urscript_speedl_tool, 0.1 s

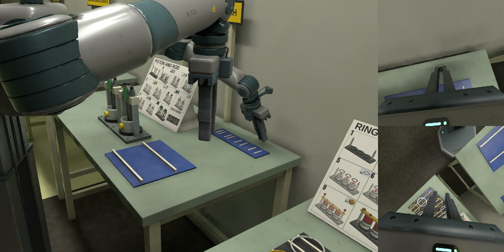R 41 276 642, 0 100 0, 29 0 96, 26. L 322 574 1278, 36 91 20, 49 0 -87, 12. Base. Camera 604, 0 38 92, 100 -1 0

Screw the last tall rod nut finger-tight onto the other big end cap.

speedl(in_tool([0.000, 0.000, 0.000, 0.00, 0.00, 0.00]), a=5) # right
rq_move(203) # right
speedl(in_tool([-0.022, -0.107, -0.186, -0.08, -0.03, 0.21]), a=5) # left
rq_move(255) # left
set_base([0.000, 0.000, 0.00])
